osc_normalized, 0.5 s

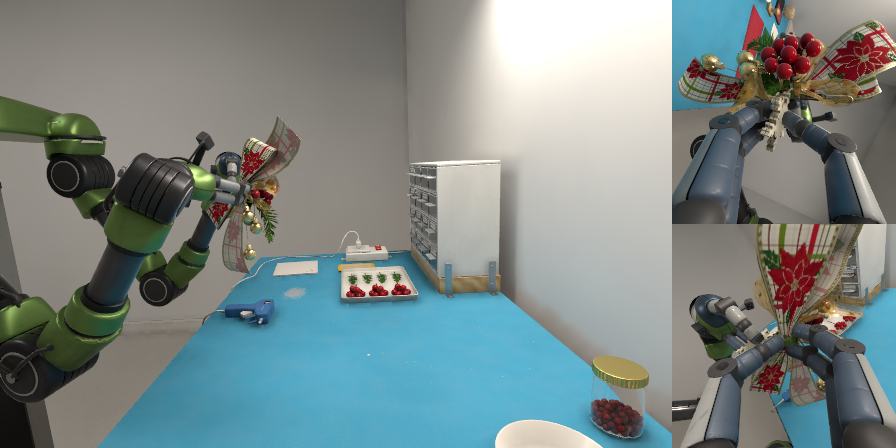R 596 -80 325, 42 89 -20, 80 -46 -38, 4, tips 0 -9 143, 12 17 147, -12 8 145. L 575 -35 326, 29 -92 -26, 23 -20 95, 0, tips 0 5 142, 12 -12 147, -12 -12 148. Camera 808 -790 364, -3 99 -17, 100 2 -6

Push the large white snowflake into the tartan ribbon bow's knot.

[0.000, 0.000, 0.000, 0.000, 0.000, 0.000, 1.00, 0.000, 0.000, 0.000, 0.000, 0.000, 0.000, 0.000, 0.000, 0.000, -0.001, -0.007, -0.005, -0.012, -0.051, -0.057, 1.00, 0.000, 0.000, 0.000, 0.000, 0.000, 0.000, 0.000, 0.000, 0.000]
